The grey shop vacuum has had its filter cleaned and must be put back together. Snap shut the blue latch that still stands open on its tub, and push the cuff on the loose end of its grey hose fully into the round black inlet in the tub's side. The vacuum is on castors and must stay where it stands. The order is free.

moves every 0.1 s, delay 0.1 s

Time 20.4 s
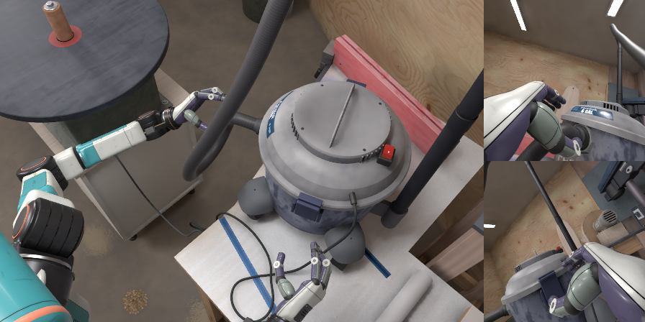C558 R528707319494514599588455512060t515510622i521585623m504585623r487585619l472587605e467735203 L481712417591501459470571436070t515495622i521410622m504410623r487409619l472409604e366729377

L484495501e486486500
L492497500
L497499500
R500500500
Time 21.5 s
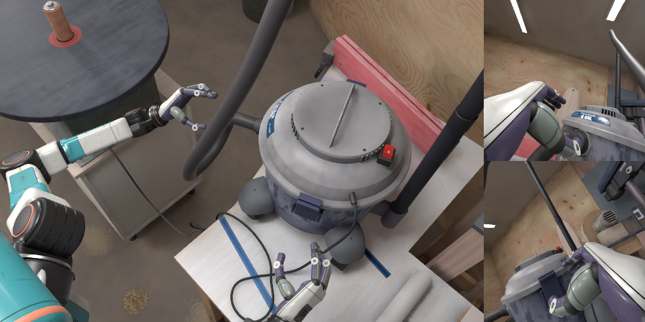C558 R528707319494514599588455512060t515510622i521585623m504585623r487585619l472587605e468736203 L474709417591501458470571436070t515495622i521410622m504410623r487409619l472409604e359722377

done
